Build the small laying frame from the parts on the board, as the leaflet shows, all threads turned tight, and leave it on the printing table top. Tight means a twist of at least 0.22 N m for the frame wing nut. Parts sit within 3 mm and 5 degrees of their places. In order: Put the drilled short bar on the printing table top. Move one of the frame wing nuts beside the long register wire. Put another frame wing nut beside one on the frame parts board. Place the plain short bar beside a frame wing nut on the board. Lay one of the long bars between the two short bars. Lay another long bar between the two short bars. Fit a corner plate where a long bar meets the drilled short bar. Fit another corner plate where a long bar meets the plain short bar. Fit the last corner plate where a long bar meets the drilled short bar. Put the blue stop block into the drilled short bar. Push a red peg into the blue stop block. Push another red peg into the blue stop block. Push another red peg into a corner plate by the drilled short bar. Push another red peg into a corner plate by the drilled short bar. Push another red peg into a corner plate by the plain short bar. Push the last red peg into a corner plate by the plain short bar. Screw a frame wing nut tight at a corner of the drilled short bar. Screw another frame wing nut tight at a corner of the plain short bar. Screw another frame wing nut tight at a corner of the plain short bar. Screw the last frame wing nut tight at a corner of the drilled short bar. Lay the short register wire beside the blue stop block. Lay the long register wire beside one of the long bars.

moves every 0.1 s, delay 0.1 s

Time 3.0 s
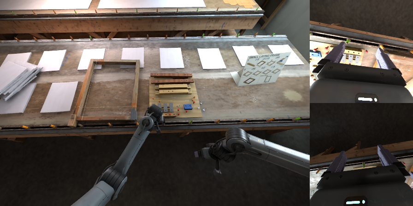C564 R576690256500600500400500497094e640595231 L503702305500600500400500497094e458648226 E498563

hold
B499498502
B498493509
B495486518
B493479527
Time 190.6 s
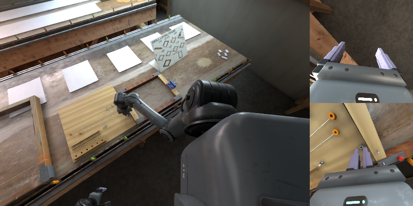C560 R450705342500600500597500524013e523652296 L422720211500600500488500401094e504651176 E417560

R499500500
hold
R500501500
R500509500
R500517500
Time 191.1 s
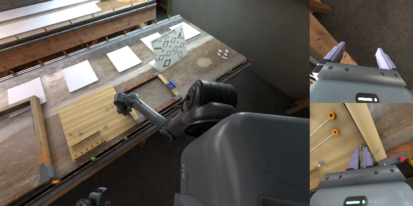C560 R449706342500600500597500524013e524652297 L422720211500600500488500401094e504651176 E417560

R500517500
R500513499500500500487
R501507500
R501503500
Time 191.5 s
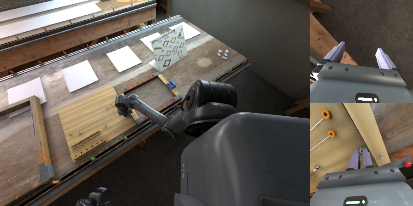C560 R449713342500600500597500524013e525652300 L422720211500600500488500401094e504651176 E417560

hold
hold
hold
hold
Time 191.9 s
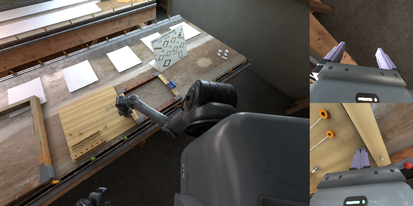C560 R450713342500600500597500524003e526652300 L422720211500600500488500401094e504651176 E417560

hold
R499487500
R500475500
R504472501499502500500
R511475505499506500500
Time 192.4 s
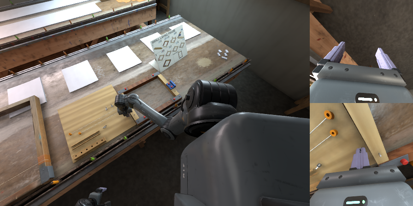C560 R450706342500600500597500523003e523652295 L422720211500600500488500401094e504651176 E417560

R524484511500513500500
R537495516500520499500
R548500521500526499500
R554500524500529500500
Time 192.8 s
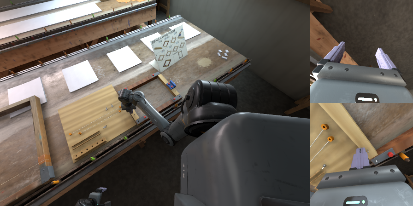C560 R462700348500600499600500499003e527653288 L422720211500600500488500401094e504651176 E417560

R556500525501530500500
R556500524501531499500
R556500525500531499500
R555499525500530500500
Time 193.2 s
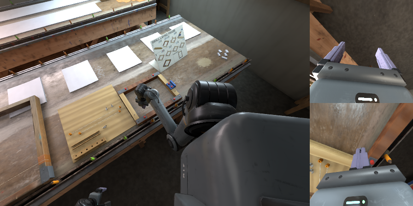C560 R487700358500600500589500454003e533653283 L422720211500600500488500401094e504651176 E417560

R555499525500530500500
R556500525500531499500
R556500525500531499500
R556499525500531499500
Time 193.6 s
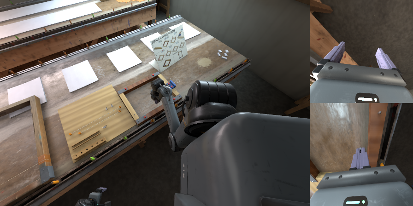C560 R512700369499600499558500419003e533653283 L422720211500600500488500401094e504651176 E417560

R556500525500530499500
R555500525501530499500
R551499524501528499500
R545499520500525500500
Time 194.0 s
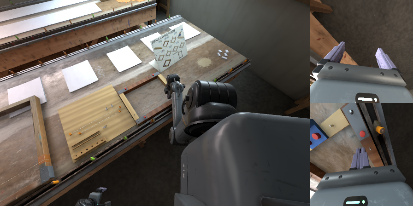C560 R537700380500600500515500401003e535653291 L422720211500600500488500401094e504651176 E417560

R533500515500519500500
R521500510500512499500
R511500505500505499500
hold
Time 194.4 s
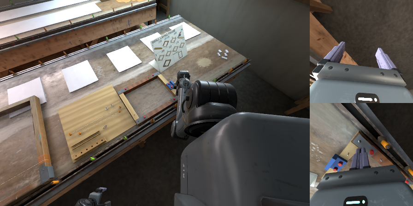C560 R550700385500600500490500401003e537653297 L422720211500600500488500401094e504651176 E417560

R499500500500500500500
hold
R501500500
R506502499
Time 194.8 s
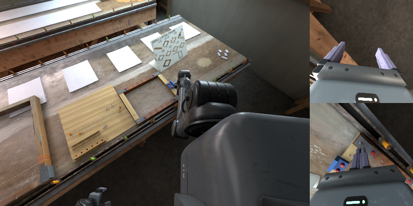C560 R551700386500600500489500401003e537653297 L422720211500600500488500401094e504651176 E417560

R511505498
R510506498
R505505499
R502505500
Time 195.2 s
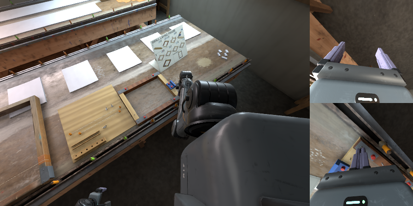C560 R554702385500600499490499401003e538653297 L422720211500600500488500401094e504651176 E417560

R501505500
R500504500
R500503500500504500500
R500502500500525500500
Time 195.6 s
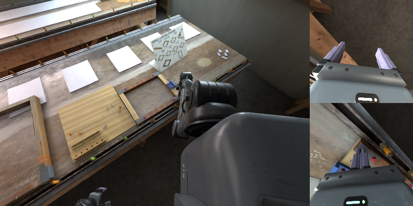C560 R555704385500600500489500401003e538653296 L422720211500600500488500401094e504651176 E417560

R500501500500547500500
R500501500500557500500
R500501500500555500500
R500501500500535500500
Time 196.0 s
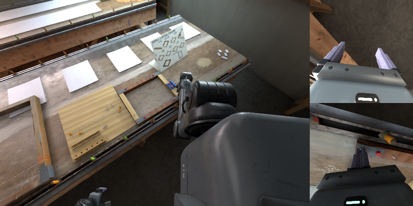C560 R555704385500600500429500430003e541653296 L422720211500600500488500401094e504651176 E417560

hold
hold
R500501500500501500500
hold
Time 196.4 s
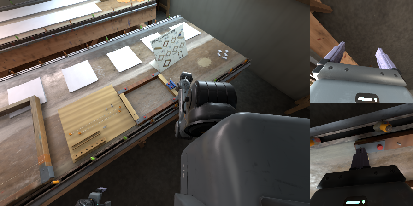C560 R555704385500600500416500446003e541653296 L422720211500600500488500401094e504651176 E417560

hold
R500501500500525500500
R500501500500550500500
R500501500500558500500
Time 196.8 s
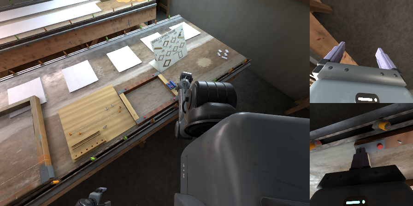C560 R555704385500600500405500470003e543653296 L422720211500600500488500401094e504651176 E417560

R500501500500559500500
R500501500500559500500
R500501500500559500500
R500501500500560500500
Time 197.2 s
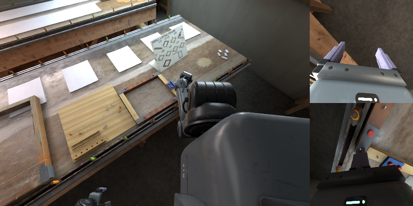C560 R555704385500600500416500555003e547653298 L422720211500600500488500401094e504651176 E417560

R500501500500560500500e513497513
R500501500500559500500
R500501500500551500533
R500501500500510500500
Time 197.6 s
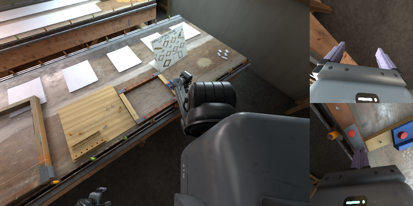C560 R555704385500600500497500600003e552651303 L422720211500600500488500401094e504651176 E417560

R500501500500465500500
R499501500500445500500
R499500500500441500500
R500499500500441500500
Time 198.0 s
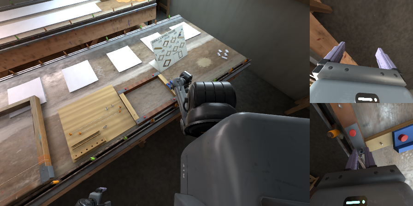C560 R554704385500600500434500575036e548652300 L422720211500600500488500401094e504651176 E417560

R500500500500442500500
R500500500500442500500
R500500500500442500500
R500500500500441500500
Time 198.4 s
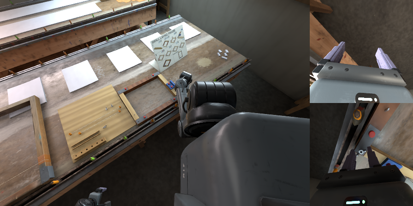C560 R555704385500600500400500507036e544653297 L422720211500600500488500401094e504651176 E417560

R500500500500441501500
R500500500500442501500
R500500500501442500464
R500500500501442500500
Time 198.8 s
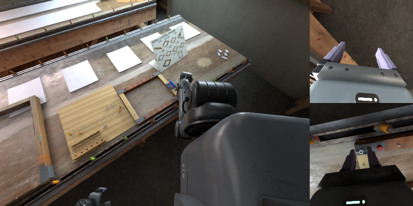C560 R554704385500600500433499426036e540653296 L422720211500600500488500401094e504651176 E417560

R500500500500450500500
R500500501500491500500
R500500501500536500500
R500500500500555500500
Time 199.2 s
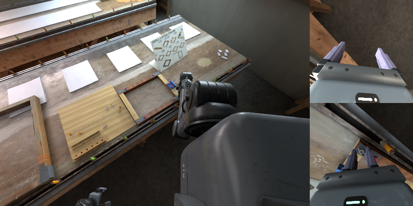C560 R554704385500600500464500407014e539653296 L422720211500600500488500401094e504651176 E417560

R500500499500559500500
R500500499500559500500
R500500500499558500500
R500500500499558500500
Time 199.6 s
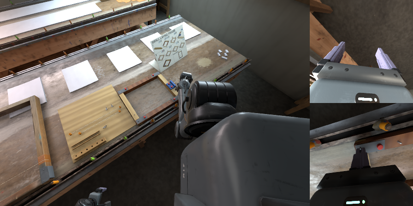C560 R554704385500600500405500470003e543653296 L422720211500600500488500401094e504651176 E417560

R500500500500559500500
R500500500500559500500
R500500500500558500500
R500500500500558500500
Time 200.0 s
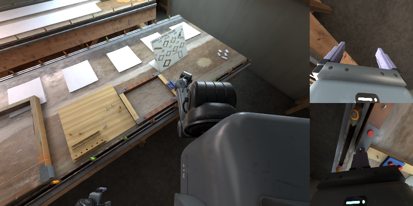C560 R555704385500600500417500556003e547653299 L422720211500600500488500401094e504651176 E417560

R500500500500559500500e512497513
R499500500500558500500
R499500500500550500533
R499500500500509500500
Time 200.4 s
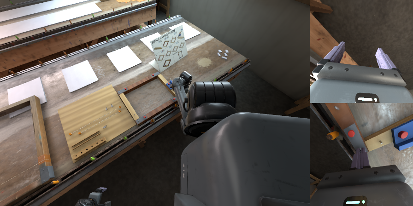C560 R555704385500600500490500599003e552651304 L422721211500600500488500401094e504651176 E417560

R499500500500465501500
R499500500500445501500
R500500500500440500500
R500500500500440500500
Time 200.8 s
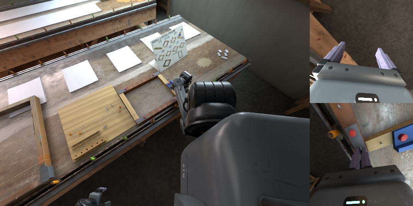C560 R554704385500600500434500575030e548652300 L422720211500600500488500401094e504651176 E417560

R500500500500442500500
R500500500500442500500
R500500500500442500500
R500500500500442500500
